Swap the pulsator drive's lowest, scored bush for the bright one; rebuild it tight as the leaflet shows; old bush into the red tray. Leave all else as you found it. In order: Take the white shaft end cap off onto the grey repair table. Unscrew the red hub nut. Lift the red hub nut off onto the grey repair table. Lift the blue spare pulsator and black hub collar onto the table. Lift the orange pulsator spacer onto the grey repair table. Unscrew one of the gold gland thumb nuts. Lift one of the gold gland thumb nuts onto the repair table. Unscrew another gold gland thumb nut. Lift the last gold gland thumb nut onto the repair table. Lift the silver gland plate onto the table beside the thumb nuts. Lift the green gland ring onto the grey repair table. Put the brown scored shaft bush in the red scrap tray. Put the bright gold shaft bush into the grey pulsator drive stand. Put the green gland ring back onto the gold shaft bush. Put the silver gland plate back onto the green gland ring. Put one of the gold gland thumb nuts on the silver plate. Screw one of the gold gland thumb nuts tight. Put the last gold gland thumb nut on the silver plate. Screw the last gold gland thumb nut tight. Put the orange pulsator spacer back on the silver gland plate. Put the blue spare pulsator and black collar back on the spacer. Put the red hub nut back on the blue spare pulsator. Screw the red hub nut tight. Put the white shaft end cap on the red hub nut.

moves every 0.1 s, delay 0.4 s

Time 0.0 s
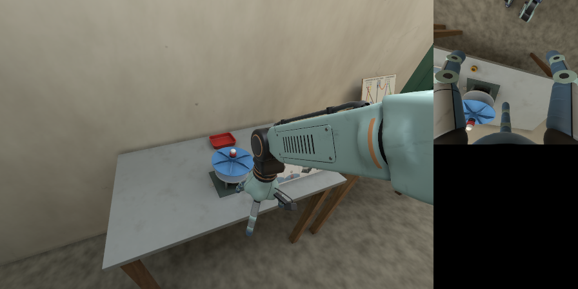C537 R531621325500600499401500488142t500418647i571541647m429541647e550513254

hold
B504501500
B513503500
B525506500
B538509500
B548511500
B556512501
B560514501
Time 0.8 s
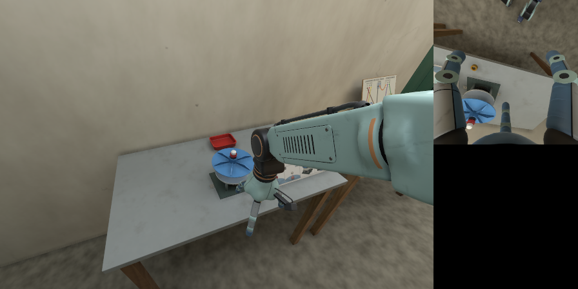C537 R530621325499600500401499488142t500418647i571541647m429541647e550513254

B561514500
B560514500
B556513500
B550511501
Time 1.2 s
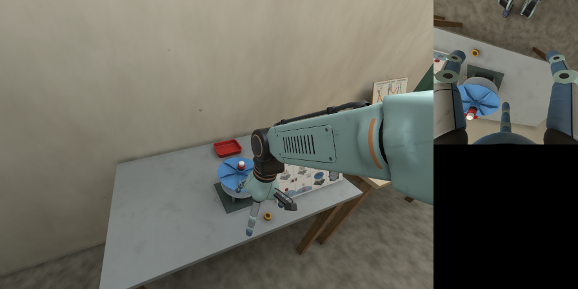C537 R531621325500600499401500488142t500418647i571541647m429541647e551513250

B541509501
B530507500
B517504500
hold
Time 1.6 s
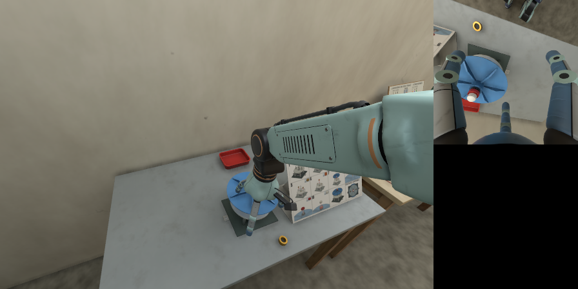C537 R531621325500600499401500488142t500418647i571541647m429541647e551513250

hold
hold
hold
hold
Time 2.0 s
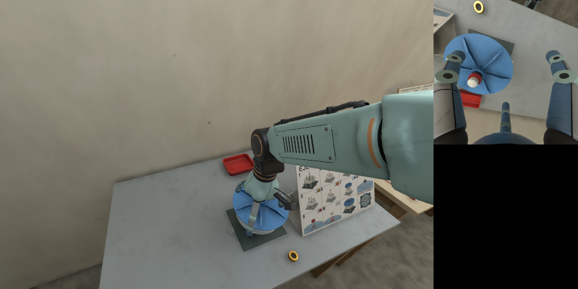C537 R531621325500600499401500488142t500418647i571541647m429541647e550513252

hold
hold
R503496505500503500500t500503500i497498500m503498500
R506492512500507500500t500512500i490494500m510494500
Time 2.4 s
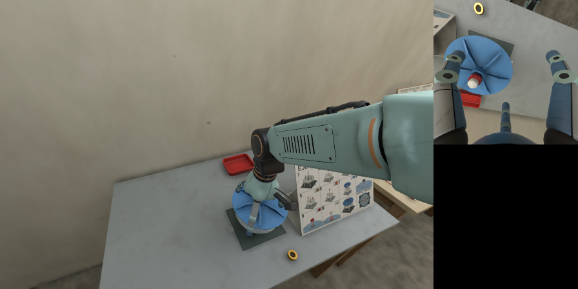C537 R531621325500600499401500488142t500418647i571541647m429541647e550513253

R510488520500511500500i490494500m510494500
R513485524500514500500t500510499i491495499m509495499
R514484527501515500500t500506499i491495499m509495499
R513485527501515499500t500505500i490495500m510495500
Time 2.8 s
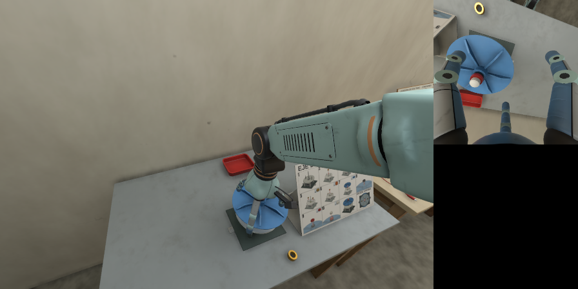C537 R531620327500600499400500491142t500420647i569539647m431539647e550513254

R512490524500514499500t500505500i489494500m511494500
R509498519500511500500t500507500i489494500m511494500
R507509514501508500500t500508500i490494500m510494500
R505516509501505500500t500509500i490494500m510494500
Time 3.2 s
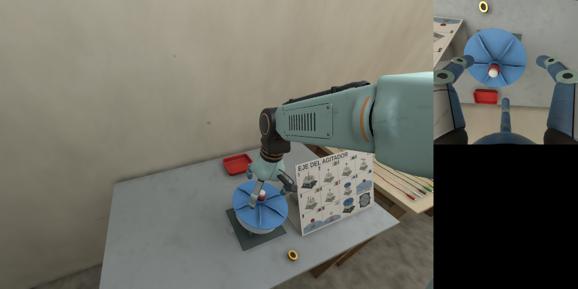C537 R537613337499600500401499512113t500434646i555532646m445532646e549514258

R502516504500503500500t500509500i490494500m510494500
R500511502t500509500i490494500m510494500
R500507500t500508500i490494500m510494500
Rt500512500i490494500m510494500
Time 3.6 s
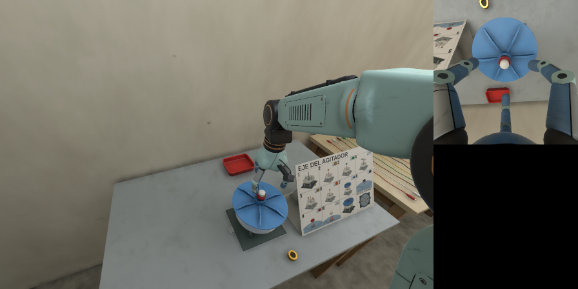C537 R540614345500600500404500527089t500442646i543525647m457525647e549516265

Rt500512500i490494500m510494500
R500500500t500512500i496497500m504497500
Rt500512500i496497500m504497500
Ri499500500m501500500
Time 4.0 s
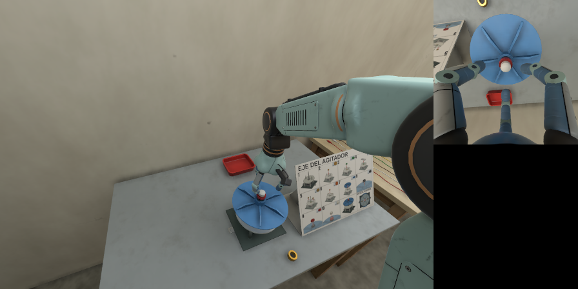C537 R541619345500600500404500529063t500453646i531518647m469518647e549517268

Rt500511496i483491493m517491493
Rt500504500i498499500m502499500
R500501500t500511496i487492494m513492494
R500507500t500499502i507504503m493504503
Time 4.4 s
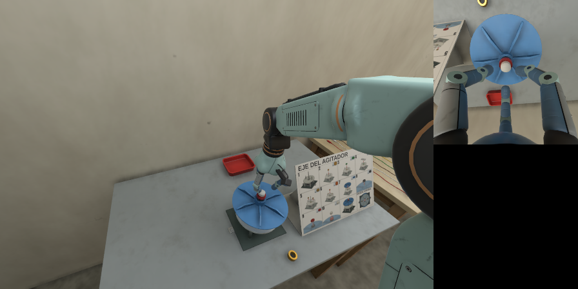C537 R541619345500600500404500529042t500469647i524513647m476513647e549517268

R499514500
R499519500
R499520500
R500516500
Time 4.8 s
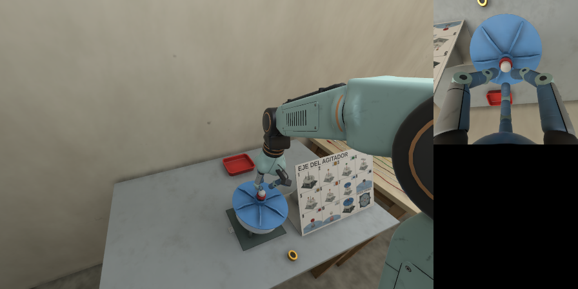C537 R541619346500600500404500529019t500479644i514508643m486508643e549517268

R500510500
R500505499
hold
R500500500
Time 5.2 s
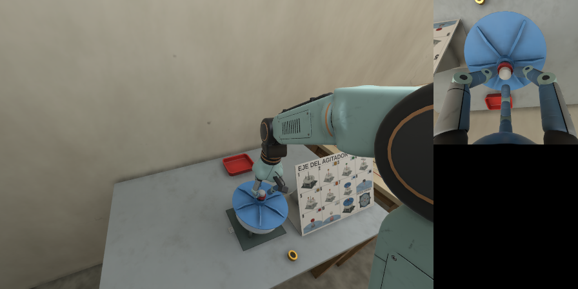C537 R540627345500600500404500529035t500475646i522513647m478513647e548518272

hold
Rt500505500i496498500m504498500
hold
Rt500505500i496497500m504497500
Rt500505500i496497500m504497500
Rt500502500i496497500m504497500
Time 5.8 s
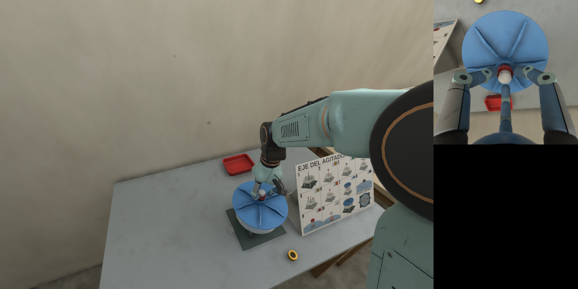C537 R540629345500600500404500529035t500475646i522513647m478513647e548519273

Rt500499500i495498500m505498500
Ri495498500m505498500
Rt500505498i496498498m504498498
Rt500512496i488493493m512493493
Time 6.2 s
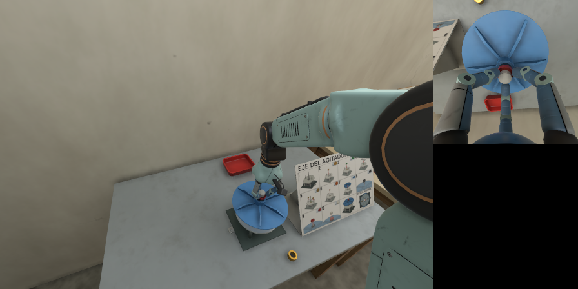C537 R540629345500600500404500529025t500480647i518510647m482510647e548519273

Rt500518492i481489487m520489487
Rt500518491i479488486m522488486
R500498500
R500495500i479489487
R500494500
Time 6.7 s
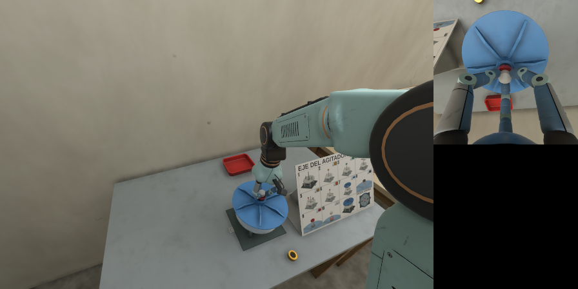C537 R540629345500600500404500529019t500481647i515508647m485508647e548519273

R500494500
R500497500
hold
hold
R499490500i481489488m520490488
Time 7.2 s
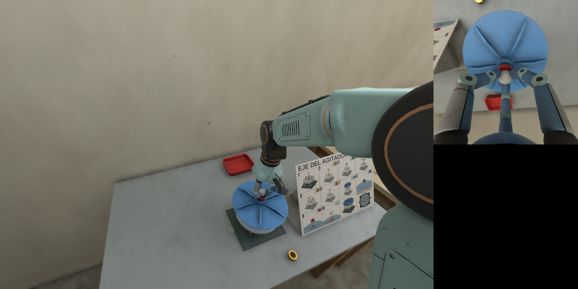C537 R541628345500600500404500529017t500482646i514508646m485508646e548518272

R497482501500501500500t500515493i481490489
R490483504500502500500t500514493i482490489m519491489
R481491508500503500500
R471503512500505500500i483491490m518491490
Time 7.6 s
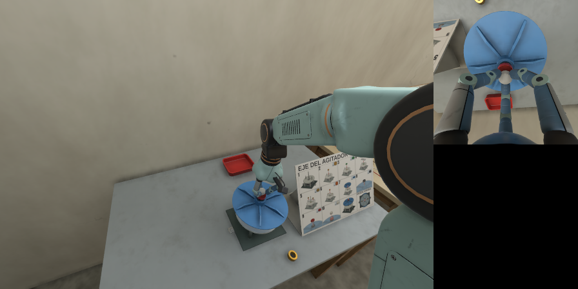C537 R540627345500600500404500529017t500483646i514508646m485508646e548518272

R465514515500507500500t500514494
R461521517500508500500
R460523517500508501500
R460523517501508501500
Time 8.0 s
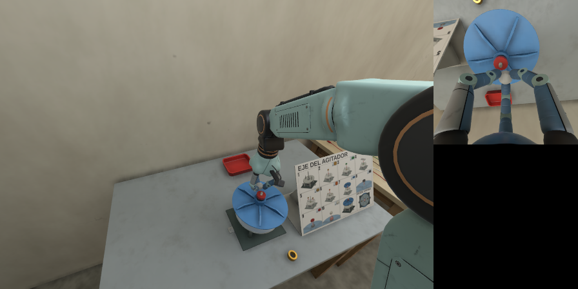C537 R536621347500600500405500531018t500483646i514508646m486509646e548518271

R459523517501508501500
R459523517501508501500
R459523517500508501500
R459523517500508501500
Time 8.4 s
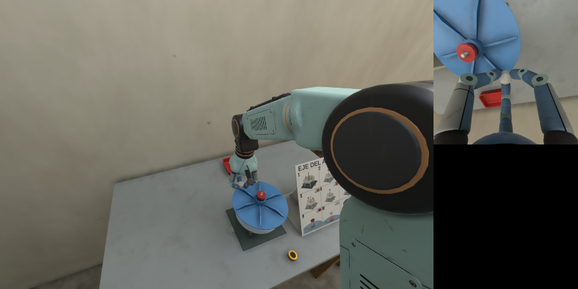C537 R520628354500600499409501542018t500483646i514508646m486509646e541523281

R459523517501507500500t500513493i483492490
R460524517501507500500
R462527516501507501500
R467534514501507501500
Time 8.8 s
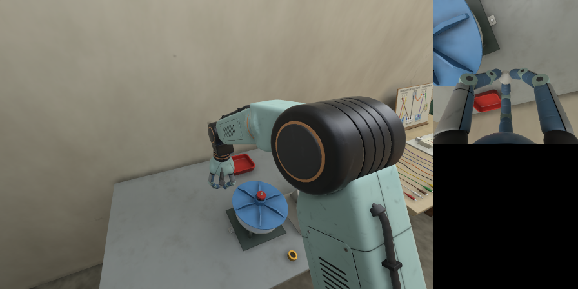C537 R502638361500600499415501553018t500483646i514508646m486509646e532533292

R473539512501505501500
R482542509500503501500
R490542505500502501500
R495538502
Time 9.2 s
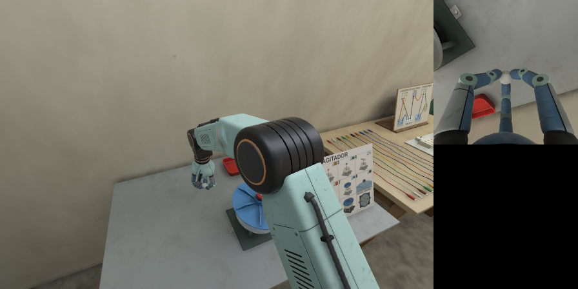C537 R485649368501600500421501562018t500483646i514509646m486509646e522545301

R499530501i482492490m517492490
R500521500
R500513500
R500507500t500512494m519491489
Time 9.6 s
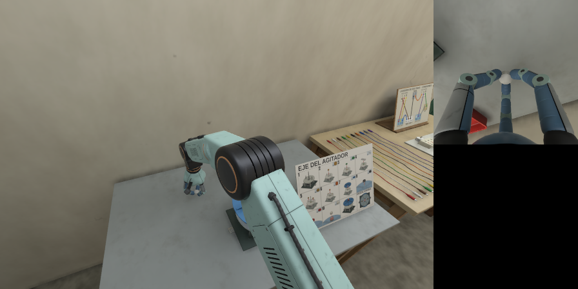C537 R476667372500600499425501566018t500483646i514509646m486509646e515560309

hold
hold
hold
hold
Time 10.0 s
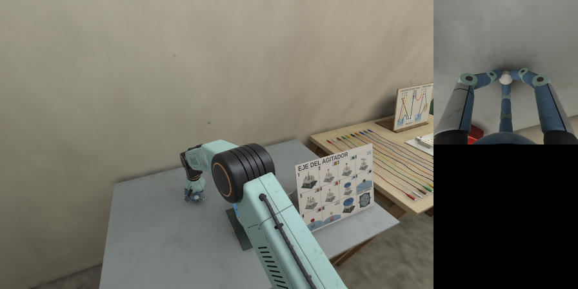C537 R475677372500600500425500566018t500484645i514510646m485509646e513565311

Rt500506498i491495496m510496496
Rt500501500i499500500m501500500
Rt500498500i502501500m498501500
Rt500496499i503502499m497502499
Rt500489499i509505499m491505499
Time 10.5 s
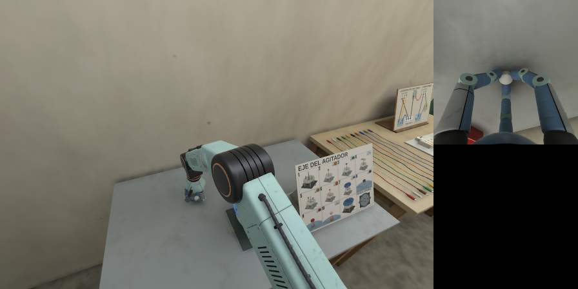C537 R475678372500600500425500566018t500483645i514510646m485509646e513565311

Rt500489500i510505500m490505499
Rt500493501i507503501m493503500
hold
hold
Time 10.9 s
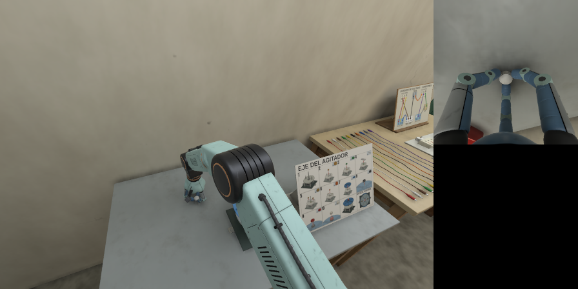C537 R475678372500600500425500566025t500480645i517511646m483511646e513565311

hold
R500495500
R500485500
R501472499500501500500
R503461499500502500500
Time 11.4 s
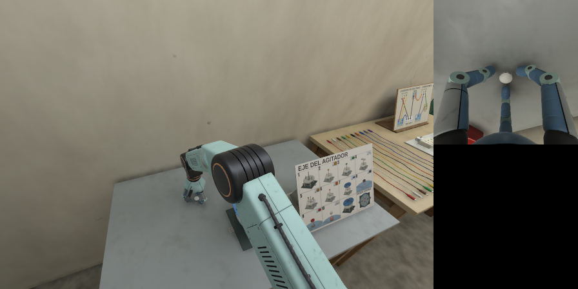C537 R475678372500600500425500566043t500471646i525515647m475515646e513565311

R507454497500507500500
R514452494500514500500
R523456490500522500500
R532461487499531500500
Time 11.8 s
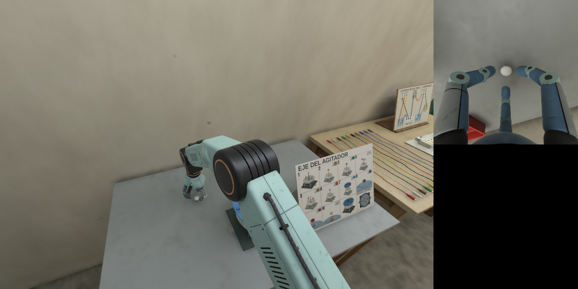C537 R476669372500600500426500567043t500471646i525515647m474515646e514561309

R538468484499537500500
R542473482499541500500
R543476482499543500500
R544477482499544500500
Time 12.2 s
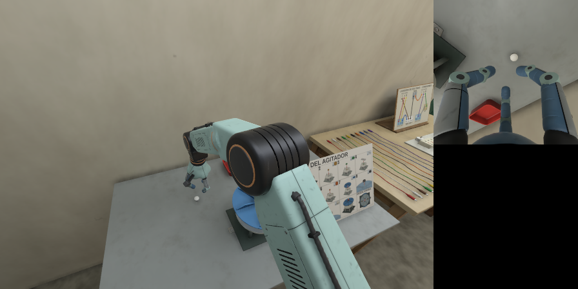C537 R483649369499600501445499584043t500471646i525515647m474515646e520548303

R544478482499544500500
R544478481499543500500
R544477482499543499500
R545477481500544499500
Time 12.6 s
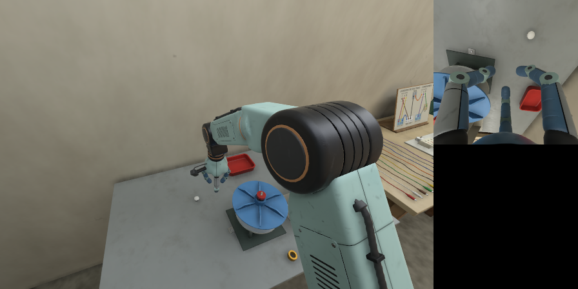C537 R502637362499600500505500600043t500471646i525515647m474515646e531534293

R543478482500543500500
R541479483499541500500
R535488486499535499500
R527501489499527499500
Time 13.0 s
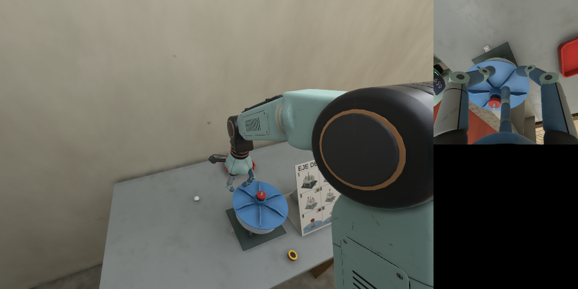C537 R521628354499600500564500576043t500471646i525515647m474515646e541524282

R518514493500518499500
R509525497500509500500
R502526499
R500519500
